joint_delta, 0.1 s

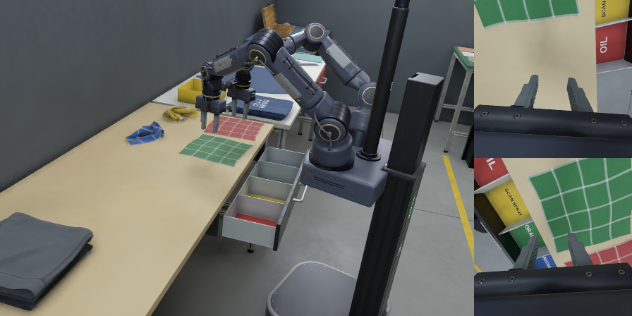R joints -15 59 25 71 -41 70 -39, 528 36 991, 0 0 -100, 100 -1 0, 45. L joints 15 39 21 86 -37 62 -70, 529 247 990, 0 0 -100, -100 0 0, 44. Torso joints 579. Base. Camera -421 1591 1633, 47 -78 -42, -83 -55 8

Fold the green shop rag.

R500500500501500500500500 B525441534
